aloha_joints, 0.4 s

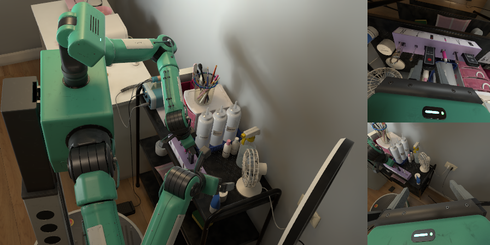R joints 7 62 27 143 -92 86 -8, 420 -319 461, 60 43 -67, 73 -63 25, 110. L joints 68 28 -99 120 41 -90 107, 472 69 139, 37 8 -93, -20 98 0, 33. Torso joints 766. Base. Camera 91 -1035 1527, 20 66 -73, 97 -21 8
[1.179, 0.492, -1.728, 2.087, 0.722, -1.568, 1.869, 0.30, 0.116, 1.090, 0.476, 2.502, -1.603, 1.497, -0.134, 1.00, 0.766, 0.000, 0.000, 0.000]

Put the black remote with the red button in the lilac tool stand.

[1.169, 0.489, -1.743, 2.070, 0.708, -1.556, 1.869, 0.25, 0.117, 1.091, 0.476, 2.502, -1.603, 1.496, -0.134, 1.00, 0.766, 0.000, 0.000, 0.000]
